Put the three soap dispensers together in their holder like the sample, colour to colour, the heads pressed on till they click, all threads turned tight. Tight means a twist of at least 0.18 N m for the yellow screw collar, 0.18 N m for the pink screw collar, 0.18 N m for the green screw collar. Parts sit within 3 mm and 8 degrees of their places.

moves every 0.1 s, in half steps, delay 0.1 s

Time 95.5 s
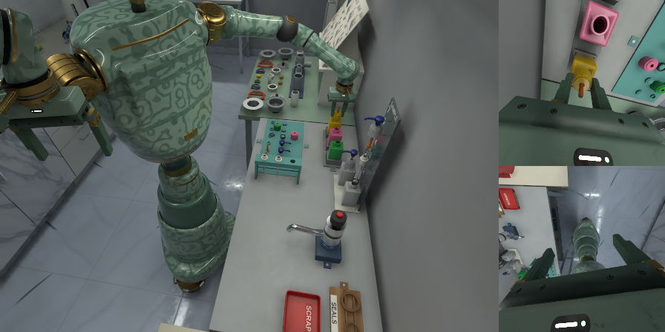C546 R418592348500600500400500492110e352568342 L597692510502600498402502520033e534606535

L498500501501598502500e500500496
L498500501503598501500
L498500501503598501500
L498500504503598501500
L498500504502598499500
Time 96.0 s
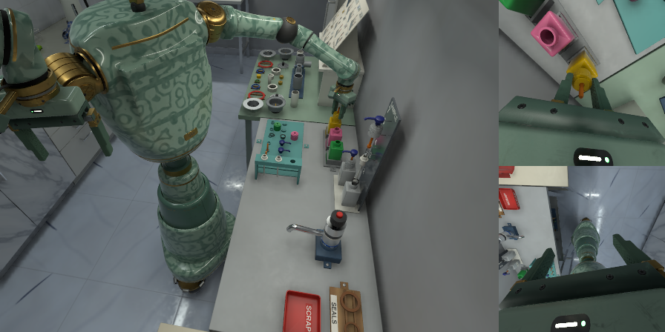C546 R418592348500600500400500492110e352568342 L597692509501600498459502591033e534607534

L498500504503596501500
L500500504503596501500
L500500504503592501500e502498496
L499498503502556499500
L502498503502518499500
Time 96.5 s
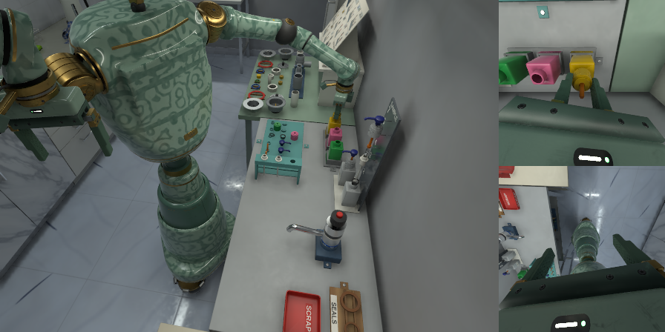C546 R418592348500600500400500492110e352568342 L597692509500600497547502588033e534608535

hold
hold
L499498503503500498510
L499498503503500498508
L501498502
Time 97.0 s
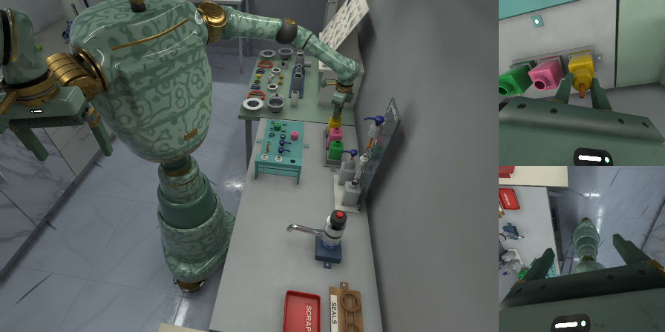C546 R418592348500600500400500492110e352568342 L596692510501600498555502584041e534608535

hold
L500500500500492500500
L500500500500456500500
L500500500500418500500
L500500500500402500500
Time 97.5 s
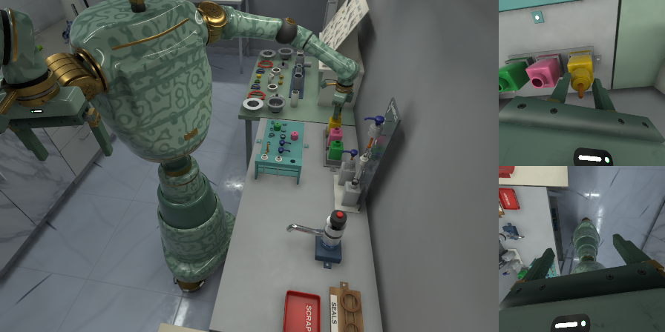C546 R418592348500600500400500492110e352568342 L597692510501600499542501591041e534608535

L500500500500398500500
L500498500500398500500
L500498500500398500500
L498500501499398498500e503490501
L497500499499398498500
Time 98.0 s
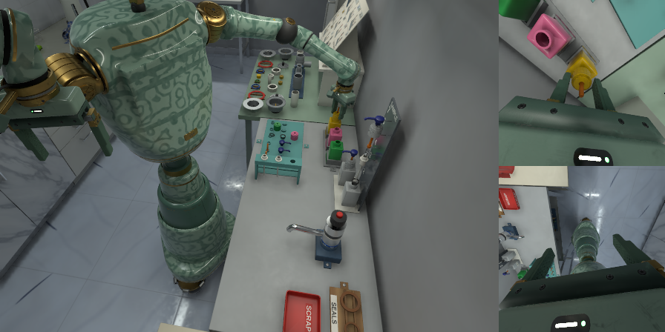C546 R418592348500600500400500492110e352568342 L597692510501600499449501586041e534607534

L500498500498398501500
L500498500498398501500
L500498500500398500500
L498500501500398500500
L498500501500398500500
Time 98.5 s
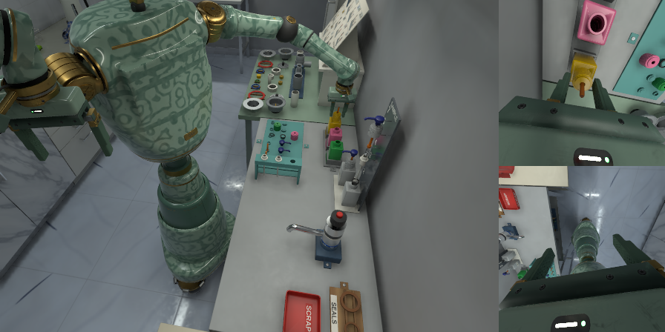C546 R418592348500600500400500492110e352568342 L597692510501600498400501506041e534606534

L500500500500398500500e505492497
L500500500498398501500
L500498500498398501500
L498498501500398500500
L498500501500400500500
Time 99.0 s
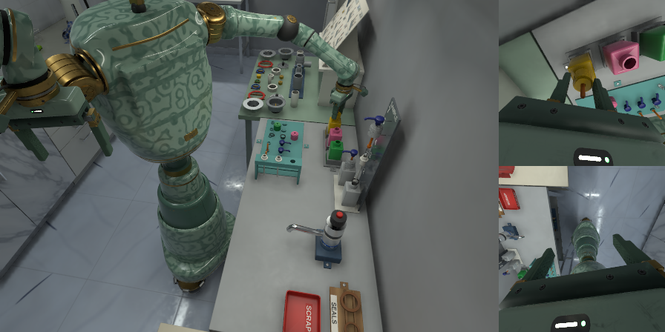C546 R418592348500600500400500492110e352569342 L597692510501600498440499420041e535605534

L498500501498400501500
L500498500498406501500e504492495
L500498500500442500500
L500498500500480500500
L500500500500496500500
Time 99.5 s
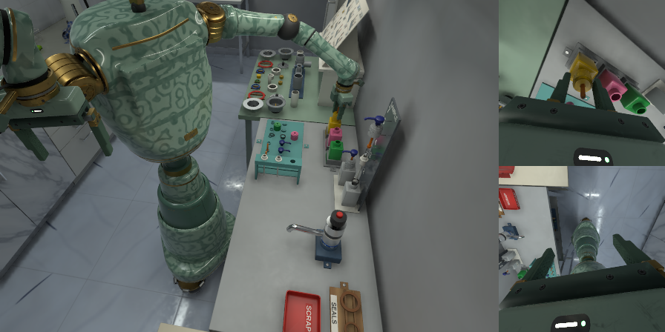C546 R418592348500600500400500492110e352568342 L597692510501600498518498402041e536603534

hold
hold
L498498501500500500483
hold
hold
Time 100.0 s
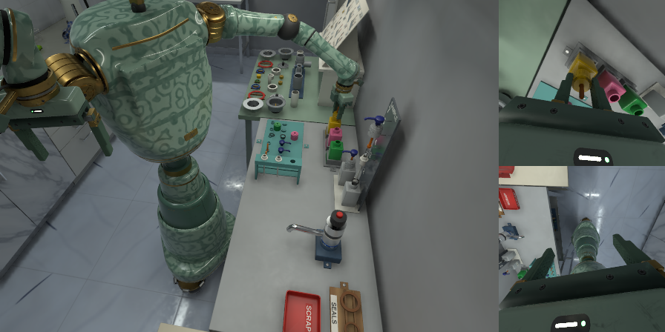C546 R418592348500600500400500492110e352568342 L597692510501600498520498402033e536603533

hold
L500500500500508500500
L500500500500542500500
L500500500500580500500
L498500501500596500500
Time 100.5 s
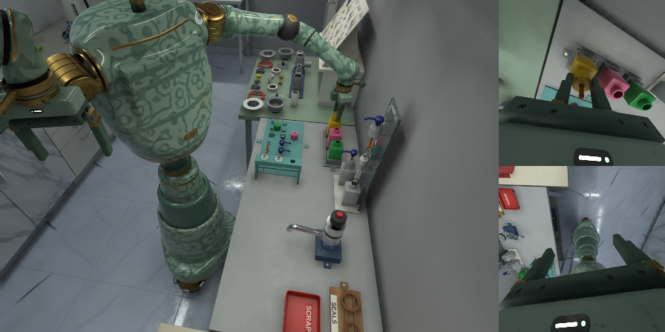C546 R418592348500600500400500492110e352568342 L597692510501600498498498400033e536604534

L498500501502596499500
L498500501502596499500
L499500503503598501500
L499500503503598501500e501498497
L499500503502598499500
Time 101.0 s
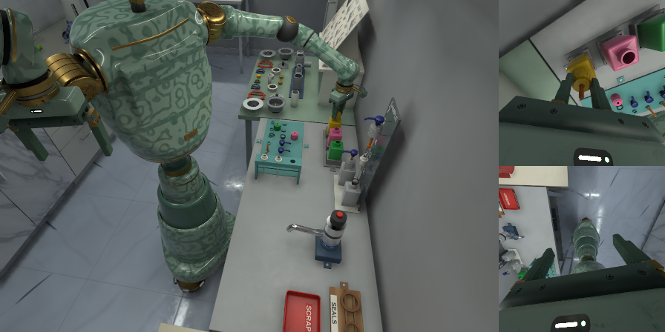C546 R418592348500600500400500492110e352568342 L597692509501600498418500442033e535606534

L499500503500598500500
L501500502500598500500
L500500500502598499500
L500500500502598499500
L500500500502598499500
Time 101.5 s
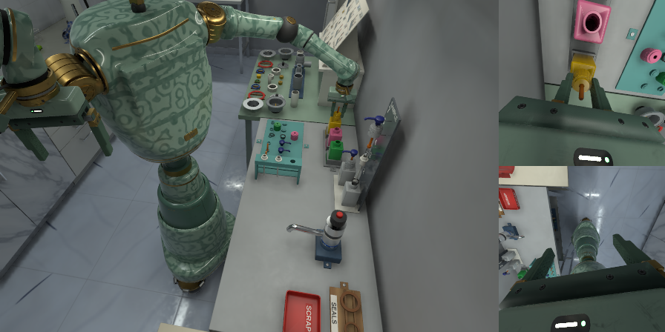C546 R418592348500600500400500492110e352569342 L597692510501600498405501532033e535606534

L498500501502598499500
L499500503500598500500e500498500
L499500503501596502500
L498500501503596501500
L498500501502598499500
